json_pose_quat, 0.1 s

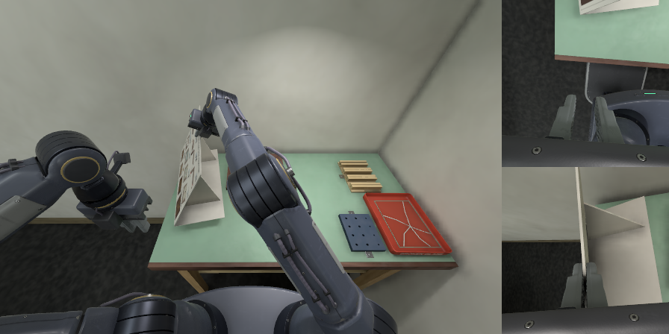R 623 196 1161, 41 52 -75, 17 -85 -50, 3. L 258 271 1157, 0 -1 -100, 0 -100 1, 22. Base. Head 0 46. Camera 53 3 1573, 70 0 -72, 0 -100 0
{"right": {"position": [0.623, 0.196, 1.161], "rotation": [0.271, -0.935, -0.024, -0.226], "gripper": 0.003}, "left": {"position": [0.258, 0.271, 1.157], "rotation": [0.003, 1.000, -0.002, -0.001], "gripper": 0.022}, "base": [0.000, 0.000, 0.000], "head": [-0.001, 0.801]}

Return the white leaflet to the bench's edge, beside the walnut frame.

{"right": {"position": [0.603, 0.177, 1.165], "rotation": [0.294, -0.929, -0.104, -0.201], "gripper": 0.000}, "head": [0.002, 0.800]}
